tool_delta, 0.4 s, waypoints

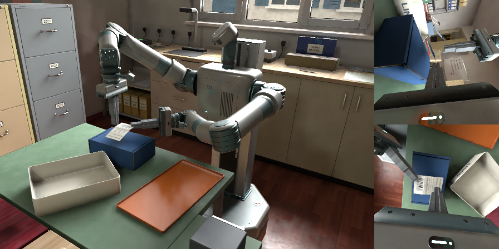R -283 480 1114, 1 100 0, -46 0 -89, 0. L -219 527 1180, -95 2 -30, -2 -100 -3, 0. Base. Camera 1401, 1 40 92, 100 -3 0

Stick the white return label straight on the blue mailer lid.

R498500554500500500500 L499474499514500486500 B501501500
